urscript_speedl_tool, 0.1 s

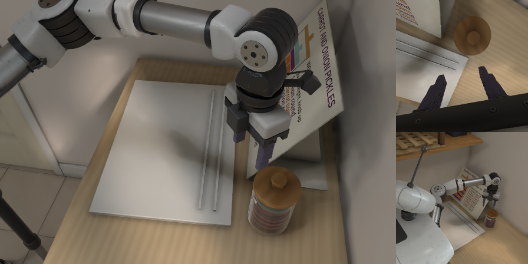R 90 484 390, 1 100 0, 48 0 -88, 60. Base. Camera 717, 0 75 66, 100 1 0

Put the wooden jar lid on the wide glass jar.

speedl(in_tool([0.000, 0.000, 0.000, 0.00, 0.00, 0.00]), a=5)
rq_move(117)
set_base([0.000, 0.000, 0.00])
